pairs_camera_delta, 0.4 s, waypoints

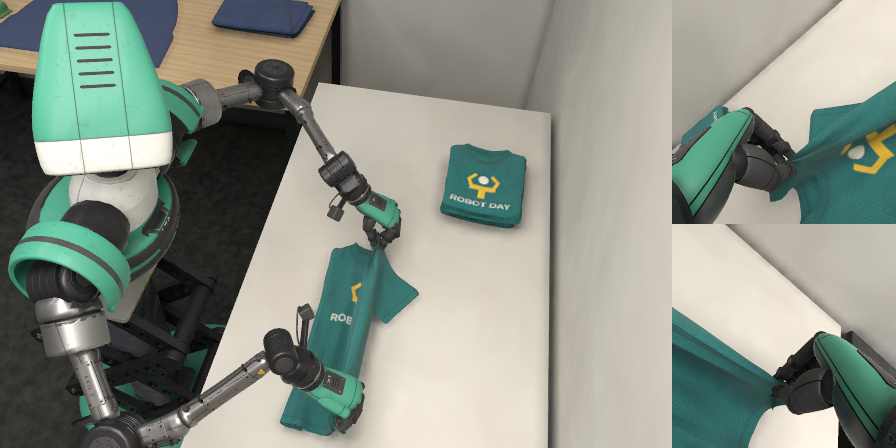R 13 345 1260, 0 65 76, 98 16 -14, 0, tips 15 37 124, 22 50 125, 2 47 125, -12 47 122, -28 49 109. L 101 43 1523, 0 66 75, -98 -17 14, 1, tips 14 -35 125, 21 -52 126, 3 -51 125, -13 -48 122, -28 -49 109. Base. Camera 1268, 0 -66 -75

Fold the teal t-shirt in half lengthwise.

R: position x=-30 y=-24 z=-19 rotation rx=+0.0 ry=-0.2 rz=+0.1 thumb thumb_x=+4 thumb_y=+32 thumb_z=-15 index index_x=-3 index_y=-19 index_z=-9 middle middle_x=+3 middle_y=-9 middle_z=-5 ring ring_x=+0 ring_y=+1 ring_z=+0 little little_x=+0 little_y=+0 little_z=+0 | L: position x=-30 y=-25 z=-18 rotation rx=+0.1 ry=-0.1 rz=+0.2 grip=-1 thumb thumb_x=+5 thumb_y=-34 thumb_z=-16 index index_x=-1 index_y=+19 index_z=-9 middle middle_x=+1 middle_y=+9 middle_z=-4 ring ring_x=+0 ring_y=+1 ring_z=+0 little little_x=+0 little_y=+0 little_z=+0 | base forward=+0 left=+0 turn_left=+0.0
